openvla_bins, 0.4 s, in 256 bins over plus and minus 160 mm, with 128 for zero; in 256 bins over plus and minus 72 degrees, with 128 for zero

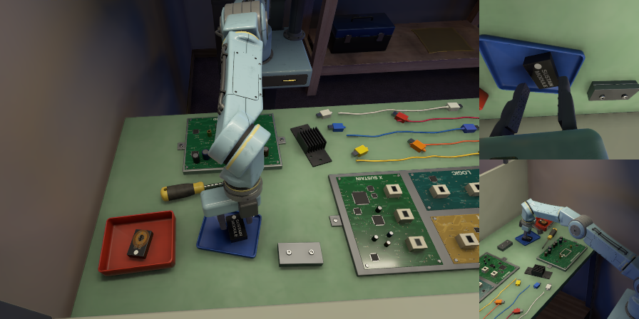R 12 118 573, 7 73 68, 97 -20 12, 41. Camera 570, -3 -61 -79

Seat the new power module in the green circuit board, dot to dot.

128 136 139 128 129 129 136
